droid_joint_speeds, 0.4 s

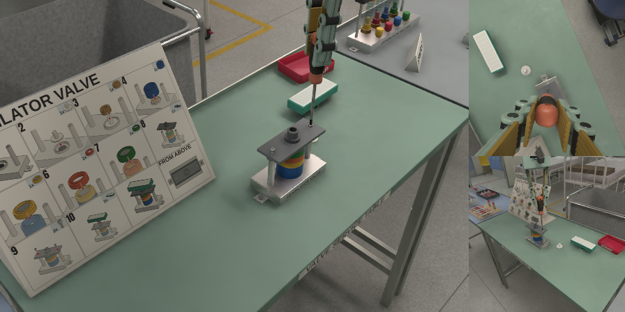R joints -25 40 76 0 64 148, 841 378 287, 0 0 -100, -84 55 0, 31. Torso joints 157. Camera 379 1066 736, 53 -54 -66, -71 -70 0

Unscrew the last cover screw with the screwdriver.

[-0.01, 0.00, 0.00, 0.00, 0.00, -1.52, 1.00, 0.000]
